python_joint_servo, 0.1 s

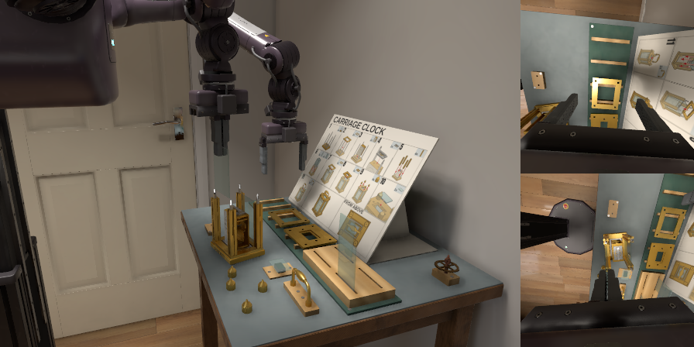R joints 112 12 -109 121 -67 11 95, 327 -3 244, 0 -1 -100, 97 22 0, 2. L joints 100 24 -126 85 -59 12 62, 530 150 146, 0 -1 -100, 100 1 0, 98. Torso joints 880. Base. Camera 168 -739 411, 30 91 -28, 95 -32 0
right.servo_j([1.949, 0.211, -1.908, 2.112, -1.170, 0.190, 1.651])
right.gripper.move(0.002)
left.servo_j([1.752, 0.419, -2.198, 1.478, -1.027, 0.213, 1.073])
left.gripper.move(0.098)
torso.move(0.880)
base.move(0.000, 0.000, 0.000)

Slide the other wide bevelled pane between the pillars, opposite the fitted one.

right.servo_j([1.927, 0.208, -1.926, 2.108, -1.157, 0.157, 1.646])
right.gripper.move(0.000)
left.servo_j([1.753, 0.421, -2.198, 1.482, -1.027, 0.212, 1.074])
